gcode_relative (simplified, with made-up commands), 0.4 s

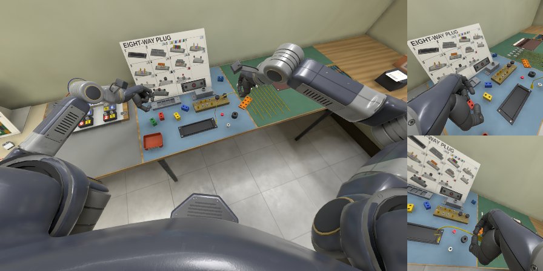R 546 -99 249, -1 13 -99, 99 13 1, 0, tips 18 38 106, 19 53 108, 7 45 63, -10 43 56, -22 42 51. L 506 274 183, 0 -50 -86, -100 0 0, 13, tips 18 -27 107, 18 -67 108, 6 -43 74, -10 -40 66, -22 -39 60. Base. Camera 99 7 666, 49 5 -87, 9 -100 0

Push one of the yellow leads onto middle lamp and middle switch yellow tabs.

T1 G91 G1 X-20.3 Y71.5 Z38.5 A1.2 B0.5 C-4.4 S0.1
T2 G91 G1 X0.2 Y0.5 Z-27.5 A0.0 B0.0 C0.0 S13.0
